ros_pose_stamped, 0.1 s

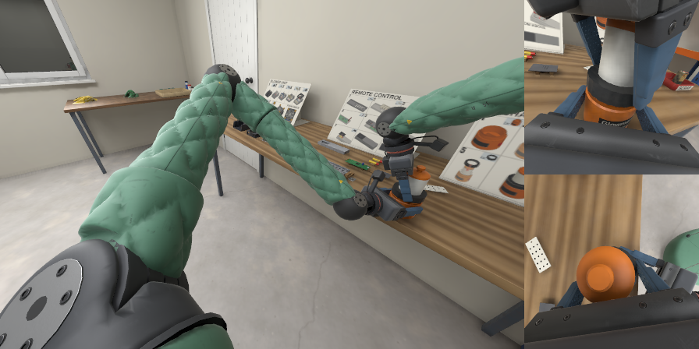R 753 38 83, 5 -46 -89, -99 -11 1, 82. L 750 36 42, 84 -53 -16, -53 -85 0, 83. Base. Camera 128 64 425, 62 57 -54, 67 -74 0
right_pose: {position: {x: 0.7532, y: 0.0380, z: 0.0825}, orientation: {x: 0.724, y: -0.647, z: 0.177, w: 0.162}}
right_gripper: {position: 0.0818}
left_pose: {position: {x: 0.7504, y: 0.0363, z: 0.0422}, orientation: {x: 0.733, y: -0.210, z: 0.622, w: 0.181}}
left_gripper: {position: 0.0832}
base: {forward: 0.0000, left: 0.0000, turn_left: 0.000}

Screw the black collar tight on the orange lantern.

right_pose: {position: {x: 0.7537, y: 0.0383, z: 0.0816}, orientation: {x: 0.693, y: -0.683, z: 0.165, w: 0.162}}
right_gripper: {position: 0.0720}
left_pose: {position: {x: 0.7504, y: 0.0360, z: 0.0419}, orientation: {x: 0.736, y: -0.208, z: 0.619, w: 0.178}}
left_gripper: {position: 0.0734}
base: {forward: 0.0001, left: 0.0000, turn_left: 0.000}
